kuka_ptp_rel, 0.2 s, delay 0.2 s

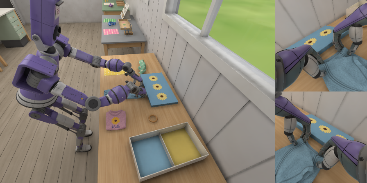R joints 77 17 -45 62 46 -55 15, 667 -71 18, -5 22 -97, 97 25 0, 23, tips 15 27 124, 21 64 126, 4 66 125, -13 66 121. L joints 77 11 -42 59 39 -56 18, 671 35 18, -5 -21 -98, -97 24 0, 22, tips 16 -27 124, 21 -64 126, 4 -66 125, -13 -65 121. Torso joints 421. Base. Camera 472 -837 841, 16 70 -70, 98 -19 4

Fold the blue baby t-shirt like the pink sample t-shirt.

R: PTP_REL {A1 -0.48, A2 0.45, A3 0.01, A4 1.20, A5 -0.27, A6 -0.30, A7 0.59}
R: GRIP(8.0)
R: SET_thumb({thumb_x 0.1, thumb_y 2.9, thumb_z 0.0})
R: SET_index({index_x 0.0, index_y -4.4, index_z 0.1})
R: SET_middle({middle_x 0.0, middle_y -2.8, middle_z 0.0})
R: SET_ring({ring_x 0.0, ring_y -3.0, ring_z 0.0})
L: PTP_REL {A1 -0.37, A2 0.28, A3 0.01, A4 0.73, A5 -0.15, A6 -0.16, A7 0.28}
L: GRIP(8.1)
L: SET_thumb({thumb_x 0.9, thumb_y -1.5, thumb_z 0.0})
L: SET_index({index_x 0.0, index_y 4.5, index_z 0.1})
L: SET_middle({middle_x 0.0, middle_y 2.8, middle_z 0.1})
L: SET_ring({ring_x 0.0, ring_y 3.0, ring_z 0.1})
